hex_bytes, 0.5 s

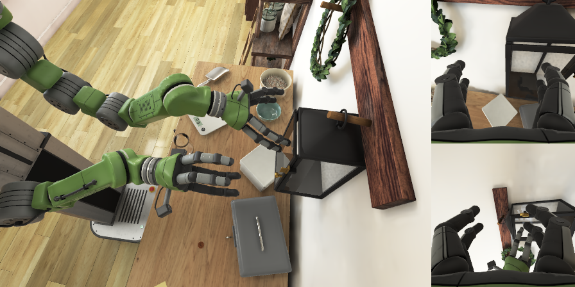R 10 399 130, 97 -18 -17, 19 98 5, 79, tips 18 -48 146, 18 48 147, -18 47 146, -18 -47 147. L 138 454 302, 94 35 -4, -5 0 -100, 126, tips 18 75 146, 18 -74 147, -18 -74 147, -18 74 147. Camera 874, -4 89 46, 100 4 0

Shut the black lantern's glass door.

7FE7FD7FB8008008005E08008008008008008008008008008008008008077F581D80080080000080E7F0804800800800800800800800800800
